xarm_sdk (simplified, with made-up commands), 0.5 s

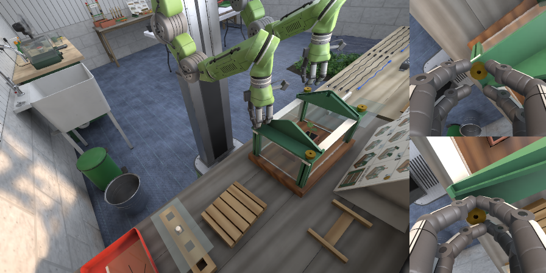R 414 -149 210, 1 0 -100, 90 -44 1, 0, tips 19 -7 147, 18 4 146, -18 13 150, -18 4 142. L 419 154 234, 0 0 -100, 78 -63 0, 15, tips 18 15 147, 18 -16 147, -18 -16 147, -18 15 147. Base. Camera 751 -569 661, -64 36 -68, 61 77 -17
right.set_servo_cartesian([414.1, -149.0, 210.1, 179.6, -0.1, 63.8])
right.set_gripper_position(0)
right.move_thumb(18.5, -7.2, 146.6)
right.move_index(18.4, 3.7, 146.4)
right.move_middle(-18.4, 12.7, 149.6)
right.move_ring(-18.4, 4.2, 142.1)
left.set_servo_cartesian([419.2, 153.6, 234.4, -179.9, 0.0, 50.9])
left.set_gripper_position(100)
left.move_thumb(18.2, 15.4, 146.7)
left.move_index(18.4, -15.5, 146.9)
left.move_middle(-18.4, -15.6, 146.7)
left.move_ring(-18.4, 15.2, 146.7)
base.move(0.0, 0.0, 0.0)

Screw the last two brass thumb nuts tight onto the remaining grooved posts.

right.set_servo_cartesian([411.5, -150.5, 202.2, 180.1, -0.1, 64.2])
right.set_gripper_position(98)
right.move_thumb(18.5, -15.5, 146.4)
right.move_index(18.4, 14.7, 146.4)
right.move_middle(-18.4, 15.5, 146.8)
right.move_ring(-18.4, -17.3, 146.6)
left.set_servo_cartesian([418.2, 149.8, 204.6, -179.9, 0.0, 50.9])
left.set_gripper_position(87)
left.move_thumb(18.2, 14.4, 146.7)
left.move_index(18.4, -14.5, 146.9)
left.move_middle(-18.4, -14.6, 146.7)
left.move_ring(-18.4, 14.2, 146.7)
base.move(0.0, 0.1, 0.0)
